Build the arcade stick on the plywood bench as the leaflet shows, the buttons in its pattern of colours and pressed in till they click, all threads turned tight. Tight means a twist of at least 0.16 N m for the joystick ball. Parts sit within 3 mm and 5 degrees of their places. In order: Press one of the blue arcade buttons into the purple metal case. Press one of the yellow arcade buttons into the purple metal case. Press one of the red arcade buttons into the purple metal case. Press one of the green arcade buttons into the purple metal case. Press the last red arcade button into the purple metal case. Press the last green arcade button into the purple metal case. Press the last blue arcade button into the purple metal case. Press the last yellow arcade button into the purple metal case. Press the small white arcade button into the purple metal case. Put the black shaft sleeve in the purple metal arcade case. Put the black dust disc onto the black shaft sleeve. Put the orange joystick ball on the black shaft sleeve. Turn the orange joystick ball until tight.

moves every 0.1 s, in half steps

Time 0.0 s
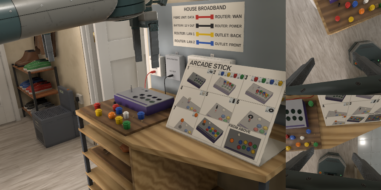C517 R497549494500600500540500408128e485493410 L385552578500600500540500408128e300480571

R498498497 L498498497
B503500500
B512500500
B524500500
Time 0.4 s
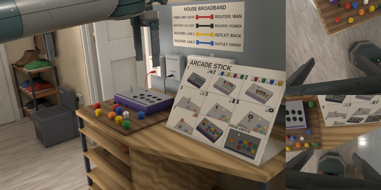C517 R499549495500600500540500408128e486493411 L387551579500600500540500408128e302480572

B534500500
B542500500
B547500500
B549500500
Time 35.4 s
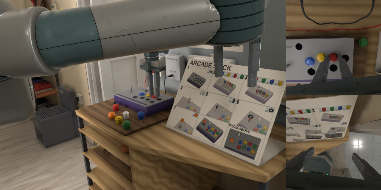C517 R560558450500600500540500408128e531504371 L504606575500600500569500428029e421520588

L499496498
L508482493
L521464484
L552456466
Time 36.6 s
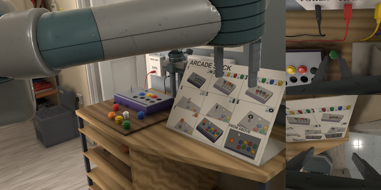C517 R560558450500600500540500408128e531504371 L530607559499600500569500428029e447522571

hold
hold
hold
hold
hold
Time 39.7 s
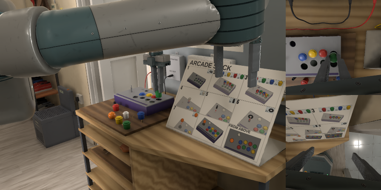C517 R560558450500600500540500408128e531504371 L509598566500600500569500428023e426517586

L499500498
L500508500
L500516500
L499524498
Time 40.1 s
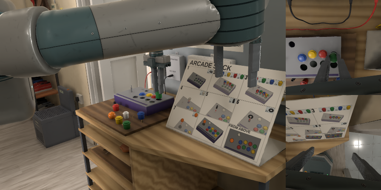C517 R560558450500600500540500408128e531504371 L509600566500600500569500428023e427518585

L499528498
L499532498
L497534499
L497536499
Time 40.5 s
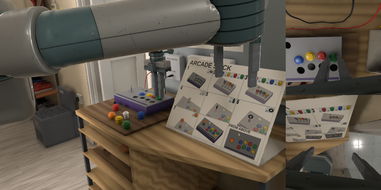C517 R560558450500600500540500408128e531504371 L509606566500600499569500428023e427521585

L499536498
L499526498
L498522501e509506495
L498508501500500500500
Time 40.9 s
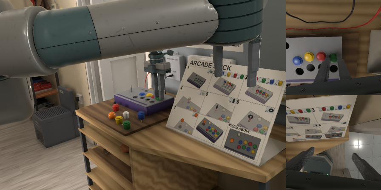C517 R560558450500600500540500408128e531504371 L509607566500600500569500428022e428522585

L498496501
L497492499
hold
hold
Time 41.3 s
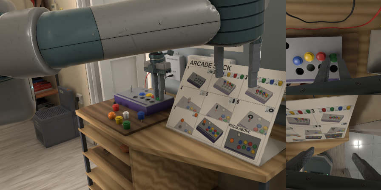C517 R560558450500600500540500408128e531504371 L509607566500600500569500428023e427521585

hold
hold
hold
L500492500500500500510
L500492500500500500507
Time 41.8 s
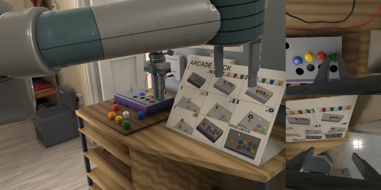C517 R560558450500600500540500408128e531504371 L509607566500600500569500428024e427521585

hold
hold
L493490500
L484472500
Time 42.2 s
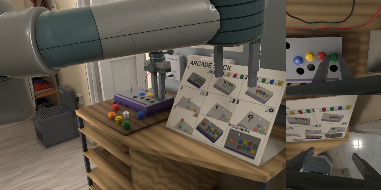C517 R560558450500600500540500408128e531504371 L509606566500600500569500428030e427521585

L460464502
L426472508
L396488512
L379500514
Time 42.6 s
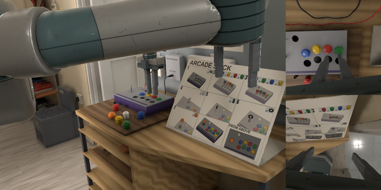C517 R560558450500600500540500408128e531504371 L499601568500600500569500428030e418518590

L375506515e392498537
L375510515e395498531
L375512515e390498526
L376514514e392500521
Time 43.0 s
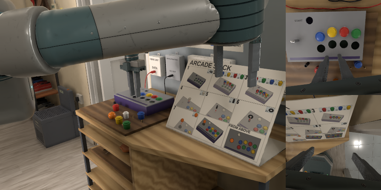C517 R560558450500600500540500408128e531504371 L479603570501600500569500428030e398518596

L382516512
L396518512
L416518507
L440518505
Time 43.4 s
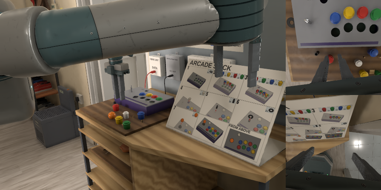C517 R560558450500600500540500408128e531504371 L461606573501600500569500428030e381518598

L462514501
hold
hold
hold
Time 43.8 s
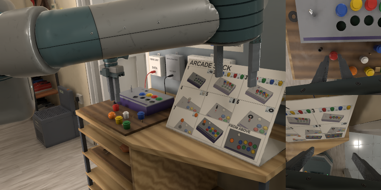C517 R560558450500600500540500408128e531504371 L456608573500600500569500428030e377519598

hold
L499518498
L499536498
L499538498
L501526497
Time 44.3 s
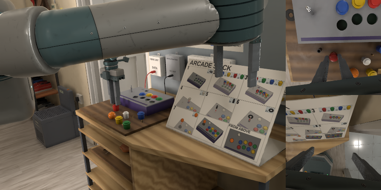C517 R560558450500600500540500408128e531504371 L456613573500600500569500428030e378521598

hold
hold
L498502497502500499470
hold
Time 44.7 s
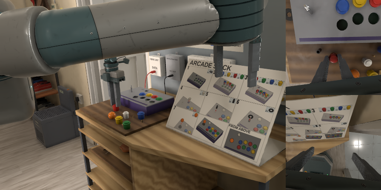C517 R560558450500600500540500408128e531504371 L456614573500600500569500428022e378521598

hold
L497502499
L497498499
L497474499
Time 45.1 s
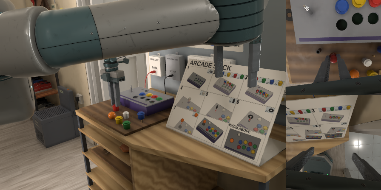C517 R560558450500600500540500408128e531504371 L456614573500600500569500428023e378521598

L503446501
L520412507e508468502
L540398514e531462501
L571410526
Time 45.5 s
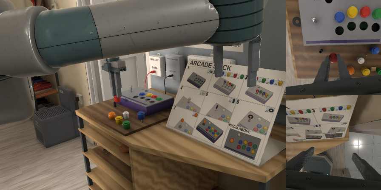C517 R560558450500600500540500408128e531504371 L460600575501600500569500428023e379517598

L593436537
L602470540
L593496537
L569514527
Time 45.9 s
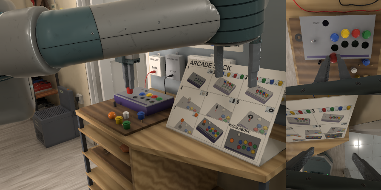C517 R560558450500600499540500408128e531504371 L476596582499600500569500428023e392515597

L544520516
L521514509
hold
L503500501
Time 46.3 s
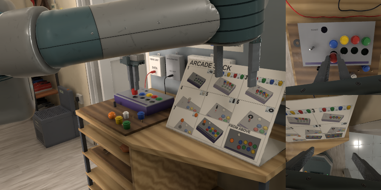C517 R560558450500600500540500408128e531504371 L480598584500600500569500428023e397516596

hold
hold
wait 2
L498508497
L498516497
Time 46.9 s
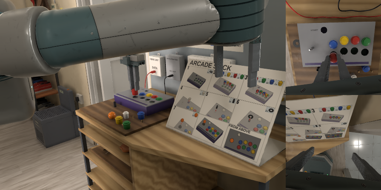C517 R560558450500600500540500408128e531504371 L481599584500600500569500428023e397517596

L499524498
L499528498
L499532498
L499534498500500500500e514510496
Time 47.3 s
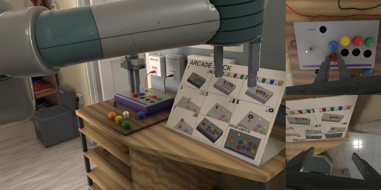C517 R560558450500600500540500408128e531504371 L481604583500600500569500428023e398519596

L499536498
L499534498
L499524498
L499522498
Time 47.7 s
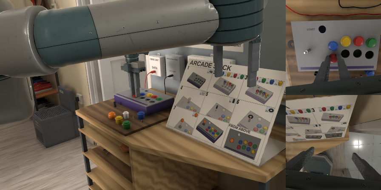C517 R560558450500600500540500408128e531504371 L481607583500600501569500428023e399519595

L497508499
L497494499
L497492499
hold
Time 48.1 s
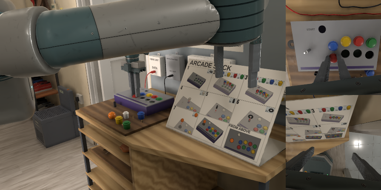C517 R560559450500600499540500408128e531504371 L481607583500600500569500428023e399519595

hold
hold
L499492498
hold
L499492498500500500510
